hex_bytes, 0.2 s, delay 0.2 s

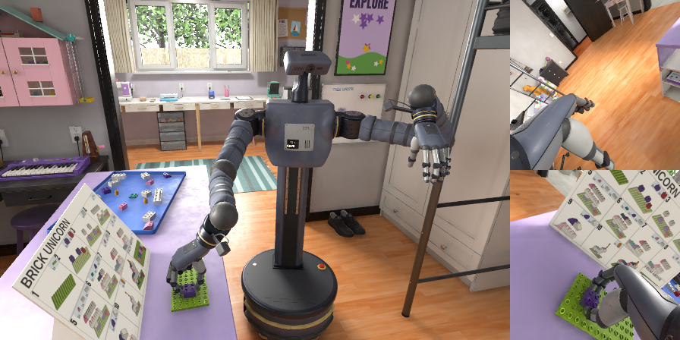R -176 584 633, 0 100 0, -97 0 -25, 29, tips 14 23 124, 23 68 125, 6 67 125, -10 43 56, -22 42 51. L 475 312 800, 0 100 0, 5 0 100, 96, tips 15 12 123, 21 -106 124, 4 -106 125, -13 -107 122, -28 -104 102. Base. Camera 614, 0 36 93, 100 0 0

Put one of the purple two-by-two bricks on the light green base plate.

7FF7FF7688008008007C28017A67FF80786080080186C8008047D48247FB7F3833800800800800800800000800800800800800800800800800800800800800800800800800800
